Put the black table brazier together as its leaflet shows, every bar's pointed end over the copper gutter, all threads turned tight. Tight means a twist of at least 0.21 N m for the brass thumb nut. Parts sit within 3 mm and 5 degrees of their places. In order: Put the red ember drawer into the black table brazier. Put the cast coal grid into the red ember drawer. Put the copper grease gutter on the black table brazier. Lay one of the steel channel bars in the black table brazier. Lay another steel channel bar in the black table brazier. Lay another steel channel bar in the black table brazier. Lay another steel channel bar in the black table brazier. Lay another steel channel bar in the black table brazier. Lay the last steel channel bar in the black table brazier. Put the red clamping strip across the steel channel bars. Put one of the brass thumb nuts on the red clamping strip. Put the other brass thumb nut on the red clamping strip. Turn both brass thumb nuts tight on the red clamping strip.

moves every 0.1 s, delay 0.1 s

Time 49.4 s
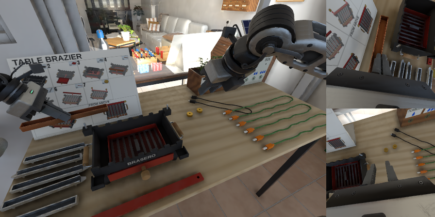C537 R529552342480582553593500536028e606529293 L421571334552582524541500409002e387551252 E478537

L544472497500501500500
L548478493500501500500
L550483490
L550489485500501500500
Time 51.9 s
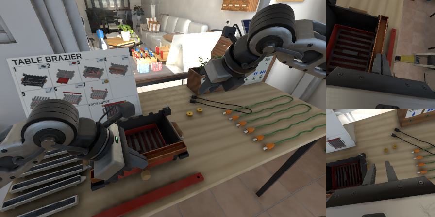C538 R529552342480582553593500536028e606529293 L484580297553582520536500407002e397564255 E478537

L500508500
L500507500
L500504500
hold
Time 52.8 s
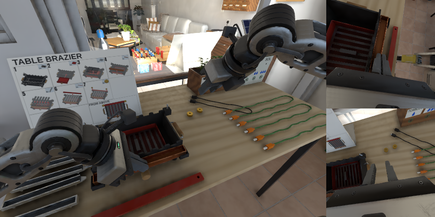C538 R530552342480582553594500535028e607529292 L485584298554582520535500406002e397566254 E478537

E582540
E583541
E561530
hold
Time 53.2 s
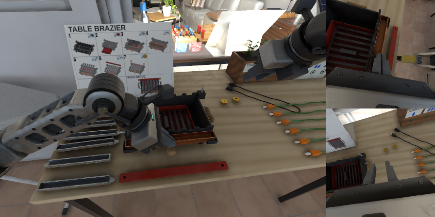C546 R562549329496582557600500507028e621526260 L506580299557582504507500400002e409563283 E495546

hold
hold
hold
hold
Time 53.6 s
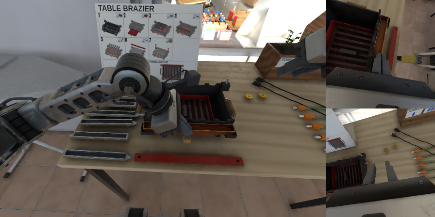C549 R573548321503582557600500495028e624525246 L514579299557582497495500400002e416561294 E501549

hold
L500500500500500500511
hold
hold
L499495500
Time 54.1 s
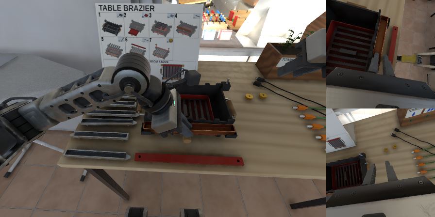C549 R573548321503582557600500495028e624525246 L514579299557582497495500400013e416561294 E501549

L499489500
L498480500
L495473501
L484472501
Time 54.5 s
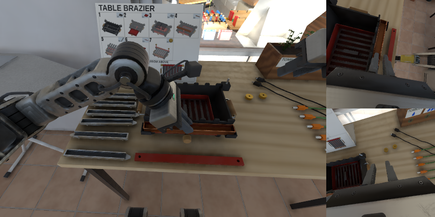C549 R573548321503582557600500495028e624525246 L513573299557582497495500400013e416559295 E501549

L472475503500500500523
L459483504
L450492505
L445499505
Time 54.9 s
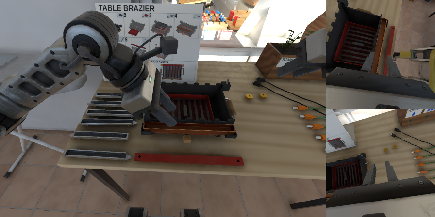C549 R573548321503582557600500495028e624525246 L499563300557582497495500400036e408553294 E501549

L444503506500499500500
L445508506
L445511505
L446514505
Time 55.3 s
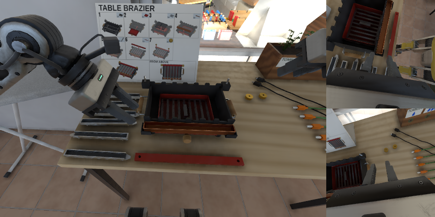C549 R573548321503582557600500495028e624525246 L475565303558582498496500400036e387552278 E501549

L448519505
L453524505
L459529505500499500500
L470529503
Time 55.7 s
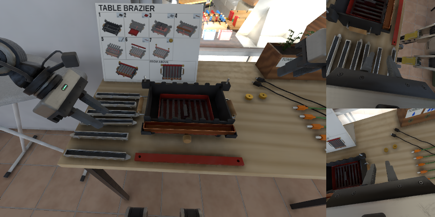C549 R573548321503582557600500495028e624525246 L454574305558582498496500400036e373546259 E501549

L480525502
L490516501500500501500
hold
hold
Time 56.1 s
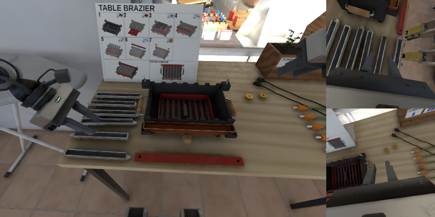C549 R573548321503582557600500495028e624525246 L447583306558582499497500400036e370543251 E501549

L500500500
hold
L499505499500501500500
L499511497500502500500
L499518497
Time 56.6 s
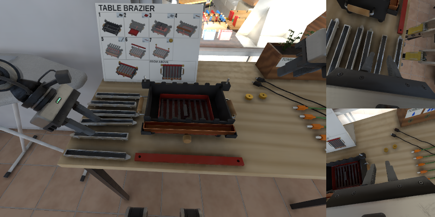C549 R573548321503582557600500495028e624525246 L446584306557582498496500400036e370543250 E501549

L499522499500501500500
L500521499
L500517500
L500511500
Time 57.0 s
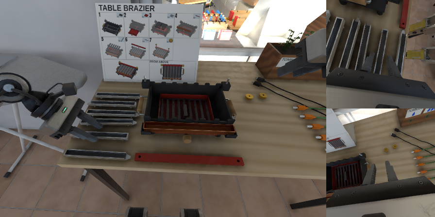C549 R573548321503582557600500495028e624525246 L446592305557582497495500400036e370545250 E501549

L500506500
hold
L500501500
L500500500500500500464
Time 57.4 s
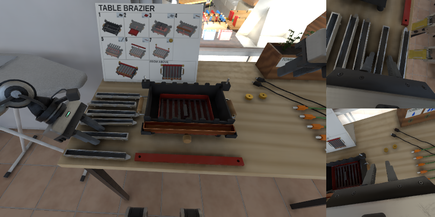C549 R573548321503582557600500495028e624525246 L446595305557582497495500400036e370546250 E501549

hold
hold
hold
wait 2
L500494501500498500500
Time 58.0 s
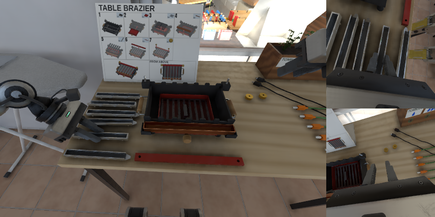C549 R573548321503582557600500495028e624525246 L446595305557582497495500400020e370546250 E501549

L500487501500495500500
L502479502500491500500
L503473503500488501500
L505469504500485501500
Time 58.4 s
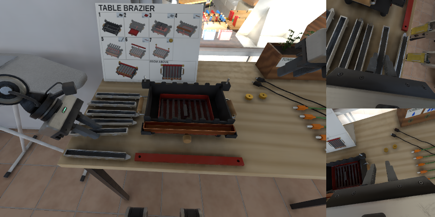C549 R573548321503582557600500495028e624525246 L447589305557582503505500400020e369543249 E501549

L507469505500483500500
L510470506500482500500
L513472507499482501500
L515473508499481501500
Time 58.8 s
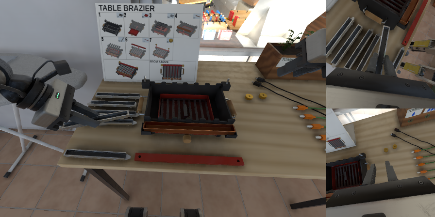C549 R573548321503582557600500495028e624525246 L450576308553583517530500404020e369539249 E501549

L517475509500481500500
L519477510500481500500
L521479510499482500500
L523481510499482500500
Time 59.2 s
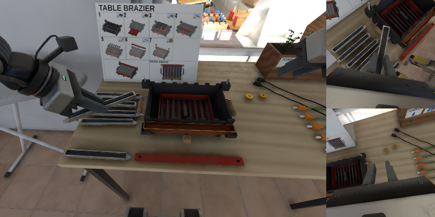C549 R573548321503582557600500495028e624525246 L458566312546584530555500416020e373544259 E501549

L524483511499481501500
L525486511499481501500
L526488511500481500500
L526491511500482500500
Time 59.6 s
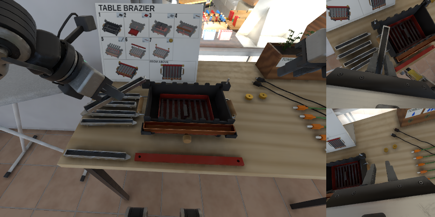C549 R573548321503582557600500495028e624525246 L468559316535585540576500435020e385548278 E501549

L527493511499482500500e536490535
L527497511499481500500e534480531
L527500511499481500500e532475527
L526505510499482500500e529476522
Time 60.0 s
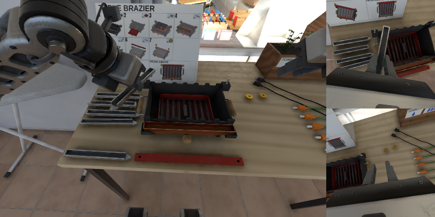C549 R573548321503582557600500495028e624525246 L480557321522585547591500458020e401543294 E501549

R500500500 L524510509499482500500e529478518
L519515508500482500500e526483514
Re501499499 L514518506500484500500e522490510
L509516503499487499500e515494506
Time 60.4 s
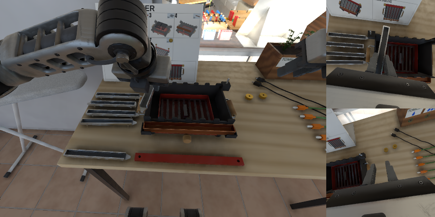C549 R573547321503582557600500495028e624524246 L489562325508586551599501484020e414534302 E501549

L505512501499491499500e509498503
L502507500500496500500e504500501
Le501500500
L500500500500500500500
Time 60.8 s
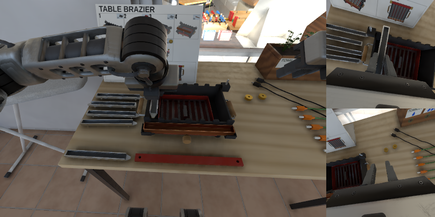C549 R573549321503582557600500495028e624525245 L491568326503586551600500495020e419534304 E501549

L500500500
L500500500
L500506500
L500511500
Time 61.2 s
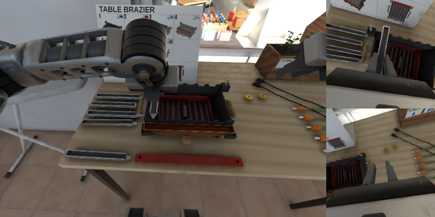C549 R573549321503582557600500495028e624524245 L491569326503586551600500495020e419534304 E501549

L500512500
L500510500
L500507501
L499505502501500500500
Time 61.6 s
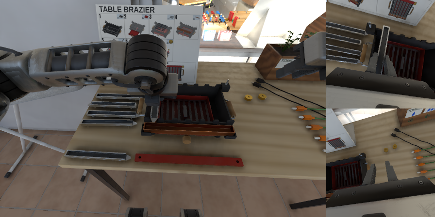C549 R573549321503582557600500495028e624524245 L491574326503586551600500495020e418537303 E501549

L500503502502500500500
L500502502503500500500
L500502501503500500500
L500503500504500499500
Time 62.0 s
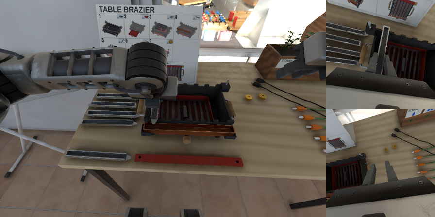C549 R573549321503582557600500495028e624524245 L491575327503585553600500495020e418538303 E501549

hold
L500502499503500500500
hold
hold
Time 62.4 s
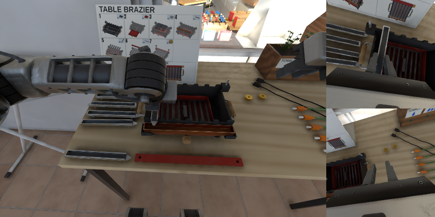C549 R573549321503582557600500495028e624524245 L491576326503582558600500495020e418538303 E501549

hold
L500500500500500500510
L500500500500500500508
hold
hold
